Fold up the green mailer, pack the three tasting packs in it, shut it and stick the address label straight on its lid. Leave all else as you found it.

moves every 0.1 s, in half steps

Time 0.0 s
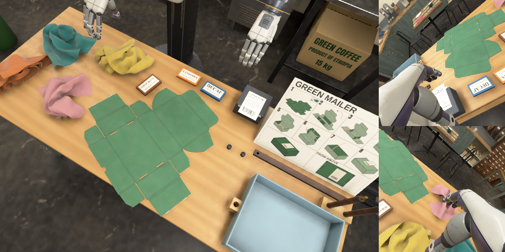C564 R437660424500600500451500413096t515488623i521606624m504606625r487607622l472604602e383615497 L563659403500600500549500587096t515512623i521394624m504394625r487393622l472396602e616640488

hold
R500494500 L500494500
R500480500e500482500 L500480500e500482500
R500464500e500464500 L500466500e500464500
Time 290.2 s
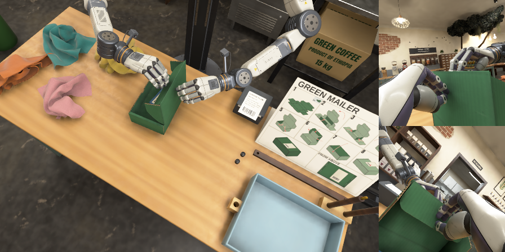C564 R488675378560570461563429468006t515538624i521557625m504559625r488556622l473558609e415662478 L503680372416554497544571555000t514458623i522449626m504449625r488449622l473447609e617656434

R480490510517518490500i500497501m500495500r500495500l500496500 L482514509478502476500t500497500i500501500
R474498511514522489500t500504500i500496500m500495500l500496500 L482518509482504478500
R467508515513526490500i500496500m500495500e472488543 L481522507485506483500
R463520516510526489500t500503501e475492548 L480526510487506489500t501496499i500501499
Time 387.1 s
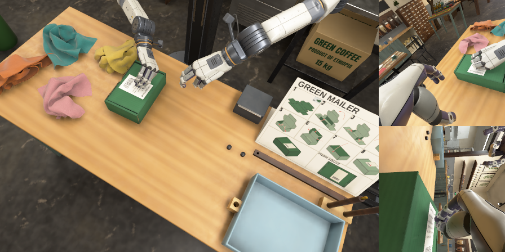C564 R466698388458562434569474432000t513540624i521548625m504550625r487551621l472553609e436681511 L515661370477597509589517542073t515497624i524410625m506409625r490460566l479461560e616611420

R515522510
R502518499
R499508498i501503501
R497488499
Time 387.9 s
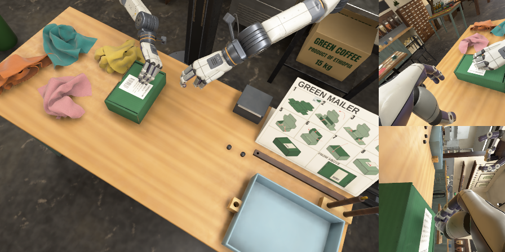C564 R470695391458562434569474432000t513540623i522549625m504550625r487551621l472553609e437681511 L516661370477597509589517542073t515497624i524410625m506409625r490460566l479461560e616610420

hold
R487464510505506490500i501503501
R477432523512512481500t501493501i501511502m499509501r499509502l498508502
R465420535514514480500t501476502i501527503m499524502r499522502l497520503
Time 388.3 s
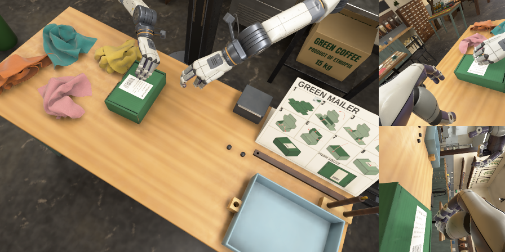C564 R467688393460567438564472428000t514539623i522551626m504551625r487553622l472555610e434680511 L516661370477597509589517542073t515497624i524410625m506409625r490460566l479461560e616610420

R457432545514514480500t501466501i500536501m500532501r499533500l500532500
R450440549512514481500t500472499i500532498m501523499r501524499l502527498
R444448550513512483500t500484499i499518496m501514498
R440454552511510484500m500509499r501508499l501507498
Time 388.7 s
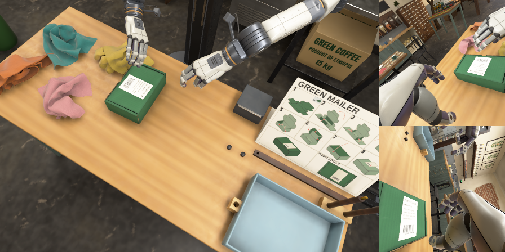C564 R458675404464578448553471420064t514506624i522587626m504582626r487584622l472587610e427678514 L516661370477597509589517542073t515497624i524410625m506409625r490460566l479461560e616610420

R440456555510510485500t500498500i499502499
R439462558509510488500l500503499
R437466559510510489500t501501500i499499500
R437470559510508489500
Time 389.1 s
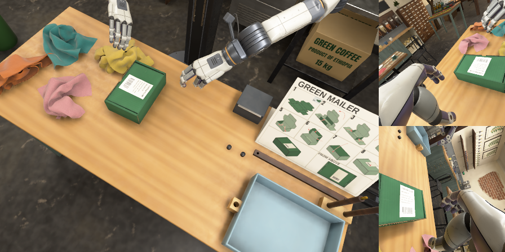C564 R445667416469584456544472415070t515504624i521589625m504588625r487589622l472591609e419675521 L516661371477597509589517542073t515497624i524410625m506409625r490460566l479461560e616610420

R436470560509508488500
R436472560507508489500
R436476560507508489500
R436478560508506490500
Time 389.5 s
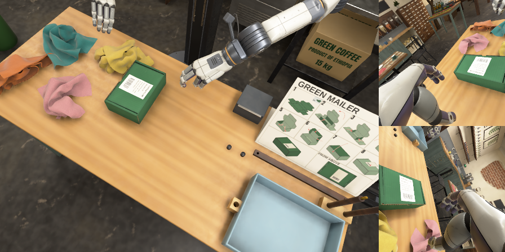C564 R432661429474589462537473411069t515505624i521588625m504589625r487589622l473591609e410672531 L515661370477597509589517542073t515497624i524410625m506409625r490460566l479461560e616610420

R438480556506506491500
R461488535
hold
hold
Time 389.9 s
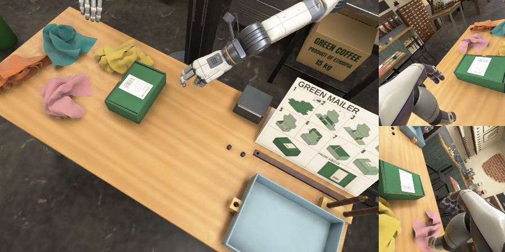C564 R424659438477591465534473410069t515505624i521588625m504589625r487589622l473591609e405669539 L515661371477597508589517542073t515497624i524410625m506409625r490460566l479461560e616610420

hold
hold
hold
hold
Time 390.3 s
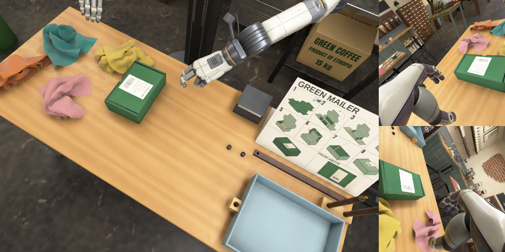C564 R424659437476591465534474410069t515505624i521588625m504589625r487589622l473591609e405669539 L516661370477597509589517542073t515497624i524410625m506409625r490460566l479461560e616610420

hold
hold
hold
hold
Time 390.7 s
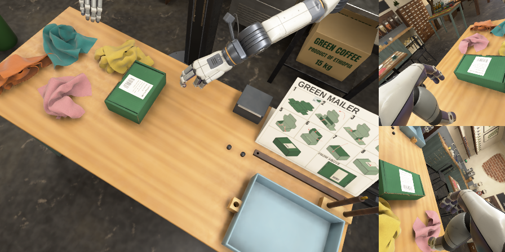C564 R424659437476591465534474410069t515505624i521588625m504589625r487589622l473591609e405669538 L516661370477597509589517542073t515497624i524410625m506409625r490460566l479461560e616610420

hold
hold
hold
hold
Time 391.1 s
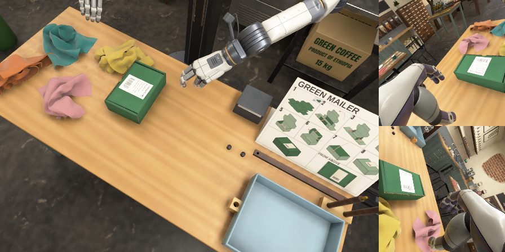C564 R424659437476591465534474410069t515505624i521588625m504589625r487589622l473591609e405669538 L515661371477597509589517542073t515497624i524410625m506409625r490460566l479461560e616610420

done
